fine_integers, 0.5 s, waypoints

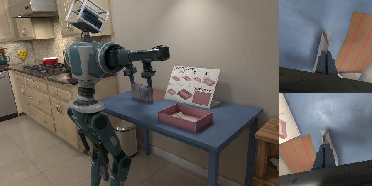R 478 -97 958, 16 3 -99, -99 0 -16, 3. L 478 109 958, 15 -4 -99, 99 0 15, 2. Base. Camera -709 -1260 1374, 65 71 -28, 72 -69 -7
47757,-9710,95804,-21230,21284,-1344,302,47754,10863,95832,21263,21285,1194,248,0,0,0

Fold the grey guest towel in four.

42642,-9664,90402,-20665,20682,-2467,521,42550,10957,90344,20677,20629,2393,77,2,-8,0
